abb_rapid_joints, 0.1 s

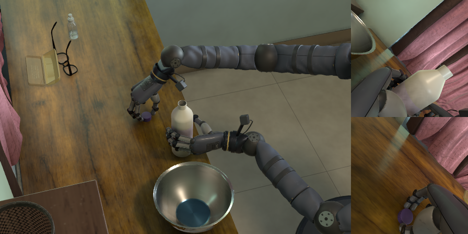R joints 60 42 -34 56 60 -67 -12, 700 -430 20, 0 0 -100, 98 17 0, 32, tips 15 23 125, 23 68 125, 6 73 125, -10 40 66, -22 39 60. L joints 53 -14 -73 65 -39 -48 173, 627 -279 113, 49 -87 0, -87 -49 0, 72, tips 15 -4 124, 21 -90 125, 4 -92 125, -12 -92 122, -27 -94 108. Torso joints 519. Camera 942 828 1419, -18 -65 -74, -96 27 -1
T_ROB_R: MoveAbsJ [59.9,42.3,-34.5,56.2,59.7,-67.1,-12.2], vmax, fine, tool0;
T_ROB_R: g_MoveTo 32.0;
T_ROB_R: Set_thumb [14.9,23.3,124.6];
T_ROB_R: Set_index [23.5,68.0,125.5];
T_ROB_R: Set_middle [6.1,72.7,125.4];
T_ROB_R: Set_ring [-9.7,39.9,66.2];
T_ROB_R: Set_little [-21.6,38.6,59.8];
T_ROB_L: MoveAbsJ [52.8,-14.0,-72.5,64.9,-39.3,-47.6,172.9], vmax, fine, tool0;
T_ROB_L: g_MoveTo 72.1;
T_ROB_L: Set_thumb [15.4,-3.6,124.2];
T_ROB_L: Set_index [20.9,-89.8,125.4];
T_ROB_L: Set_middle [4.2,-91.7,125.2];
T_ROB_L: Set_ring [-12.3,-91.9,121.5];
T_ROB_L: Set_little [-27.5,-93.8,107.5];
Set_torso [519.0];

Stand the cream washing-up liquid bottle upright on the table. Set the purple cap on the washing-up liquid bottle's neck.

T_ROB_R: MoveAbsJ [59.7,42.0,-34.5,55.4,59.8,-66.6,-12.6], vmax, fine, tool0;
T_ROB_R: g_MoveTo 11.6;
T_ROB_R: Set_thumb [14.9,28.6,124.6];
T_ROB_R: Set_index [23.5,65.2,125.5];
T_ROB_R: Set_middle [6.1,64.5,125.4];
T_ROB_R: Set_ring [-9.7,39.9,66.0];
T_ROB_R: Set_little [-21.4,38.6,59.7];
T_ROB_L: MoveAbsJ [53.0,-14.7,-71.2,62.4,-39.5,-43.1,172.9], vmax, fine, tool0;
T_ROB_L: g_MoveTo 62.7;
T_ROB_L: Set_thumb [15.4,-9.1,124.2];
T_ROB_L: Set_index [20.9,-84.7,125.4];
T_ROB_L: Set_middle [4.2,-86.6,125.2];
T_ROB_L: Set_ring [-12.3,-86.8,121.5];
T_ROB_L: Set_little [-27.5,-88.7,109.0];
Set_torso [517.9];
